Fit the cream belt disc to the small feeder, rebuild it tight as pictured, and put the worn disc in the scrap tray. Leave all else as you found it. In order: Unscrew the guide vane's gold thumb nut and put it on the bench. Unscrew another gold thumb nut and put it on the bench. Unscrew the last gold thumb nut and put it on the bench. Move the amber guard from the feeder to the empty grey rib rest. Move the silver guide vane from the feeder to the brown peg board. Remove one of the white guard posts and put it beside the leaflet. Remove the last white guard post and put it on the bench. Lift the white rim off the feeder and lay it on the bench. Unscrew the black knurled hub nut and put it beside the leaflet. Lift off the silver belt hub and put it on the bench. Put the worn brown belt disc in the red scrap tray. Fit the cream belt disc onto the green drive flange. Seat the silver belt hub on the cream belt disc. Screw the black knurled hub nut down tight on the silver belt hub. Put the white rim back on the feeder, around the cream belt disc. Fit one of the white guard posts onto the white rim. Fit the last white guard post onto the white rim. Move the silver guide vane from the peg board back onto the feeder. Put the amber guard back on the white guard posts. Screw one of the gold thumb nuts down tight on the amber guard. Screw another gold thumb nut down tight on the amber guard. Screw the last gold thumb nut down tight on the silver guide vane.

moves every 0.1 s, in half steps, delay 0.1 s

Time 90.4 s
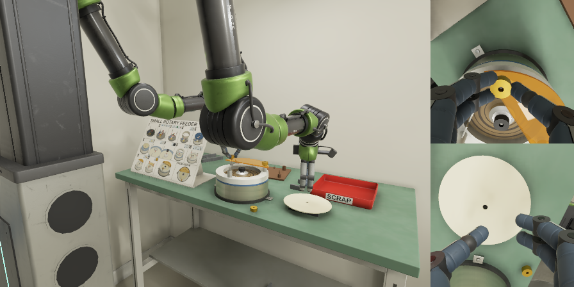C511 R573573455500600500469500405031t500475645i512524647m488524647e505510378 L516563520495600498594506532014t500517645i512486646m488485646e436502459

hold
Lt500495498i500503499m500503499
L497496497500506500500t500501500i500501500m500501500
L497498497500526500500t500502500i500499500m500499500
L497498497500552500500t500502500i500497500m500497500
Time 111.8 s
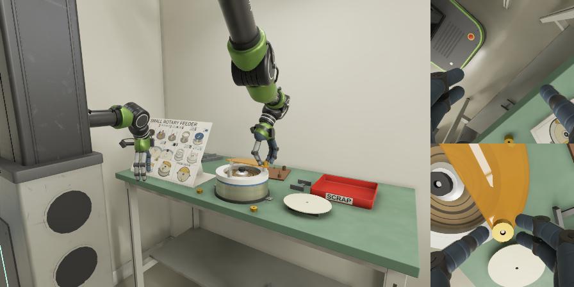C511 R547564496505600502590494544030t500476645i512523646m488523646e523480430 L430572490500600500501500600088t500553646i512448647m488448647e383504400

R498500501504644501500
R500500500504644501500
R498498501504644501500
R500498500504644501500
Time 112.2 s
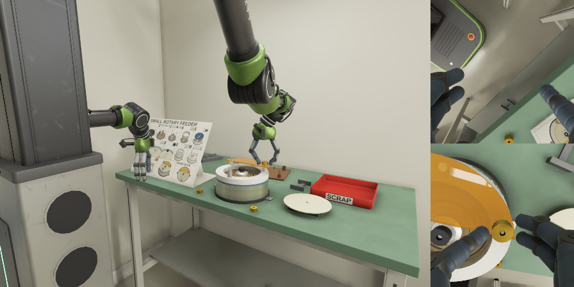C511 R547564496505600497593494463030t500476645i512523646m488523646e520491418 L430572490500600500501500600088t500553646i512448647m488448647e383504400

R500498500502644499500
R500498500502642499500
R500498500502642499500
R501498502504618499500
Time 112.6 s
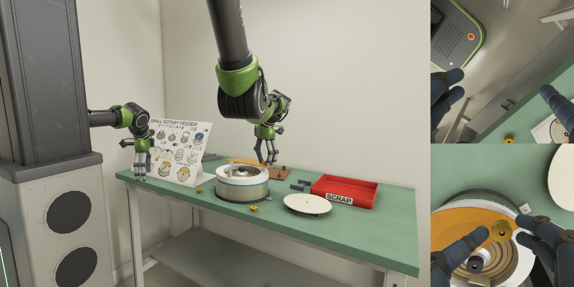C511 R547564496502600494536494407030t500476645i512523646m488523646e514500407 L430572490500600500501500600088t500553646i512448647m488448647e383504400

R501498502505574497500
hold
R500498500501510498500
hold
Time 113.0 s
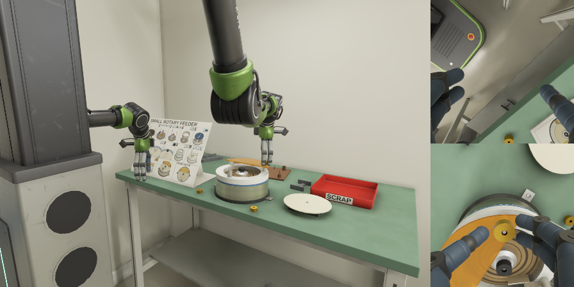C511 R547563497500600496494496400030t500476645i512523646m488523646e510503403 L430572490500600500501500600088t500553646i512448647m488448647e383504401

hold
hold
R497498495500498500500t500503500i500496500m500497500
R497500495500496500500m500496500
Rt500504500i500495500m500496500
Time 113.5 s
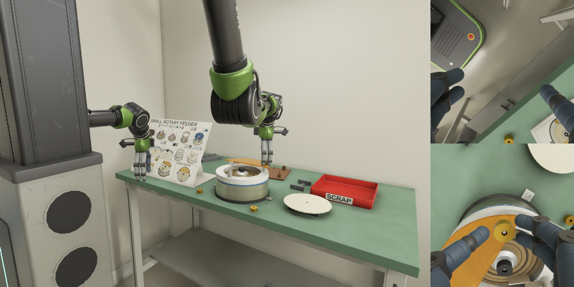C511 R547563496500600495494495400027t500477645i512522646m488522646e510503403 L430572490500600500501500600088t500553646i512448647m488448647e383504401

R499500498500496500500t500504500i500495500m500496500
R501498498500496500500i500495500m500496500
R501498498500492500500t500504500i500495500m500496500
R499498498500474500500t500499500i500501500m500496500
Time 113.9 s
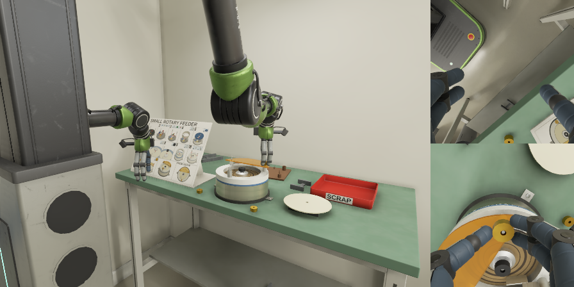C511 R547564496500600495496495400019t500481645i512517647m488517646e510503403 L430572490500600500501500600088t500553646i512448647m488448647e383504401

R499498498500448500500m500496500
R497498497500414500500t500502499i500497499m500499500
R499498498502386501500t500507498i500493498m500497498
R496498499502368501500t500509498i500492498m500496498
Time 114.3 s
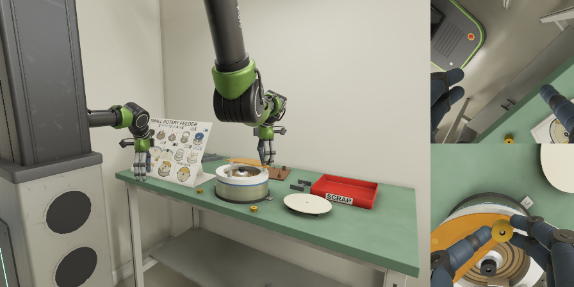C511 R547564496502600495529494404018t500481645i512516646m488514646e511502404 L430572490500600500501500600088t500553646i512448647m488448647e383504401

R499498498501360502500t500509497i500493498m500495498
R497498497501356502500t500509497i500493498m500494498
R497496495499356502500t500509497
R497496495499356502500
